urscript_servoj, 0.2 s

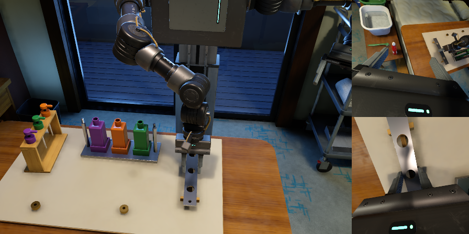R joints 85 -9 -115 67 -62 -8 -14, 570 27 46, 21 1 -98, 3 -100 0, 40. L joints 58 93 -45 129 -49 -1 -75, 480 429 346, 69 -34 -64, -42 -91 3, 110. Torso joints 784. Base. Camera 1289 56 820, -79 -9 -61, -12 99 1
servoj([1.4773, -0.1490, -2.0143, 1.1751, -1.0852, -0.1346, -0.2450]) # right
rq_move(163) # right
servoj([1.0069, 1.6288, -0.7843, 2.2458, -0.8615, -0.0156, -1.3092]) # left
rq_move(0) # left
set_torso([0.784])
set_base([0.000, 0.000, 0.0000])

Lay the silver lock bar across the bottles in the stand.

servoj([1.5390, -0.1063, -2.0001, 1.2807, -1.1012, -0.1216, -0.2367]) # right
rq_move(182) # right
servoj([1.0056, 1.6296, -0.7862, 2.2480, -0.8584, -0.0182, -1.3094]) # left
set_torso([0.785])
